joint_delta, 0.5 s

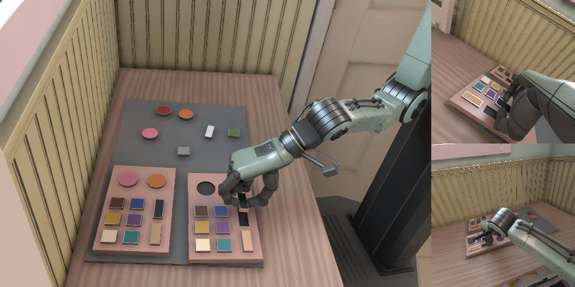R joints -27 -3 112 -20 -65 36, 558 194 53, 19 11 -98, 98 -10 18, 6, tips 23 37 128, 24 72 131, 8 53 78, -14 50 70. Torso joints 631. Camera 782 713 706, -21 -73 -65, -98 20 9

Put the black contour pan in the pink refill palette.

R485498487494513519494t500503499i501496498m500500500r500500500
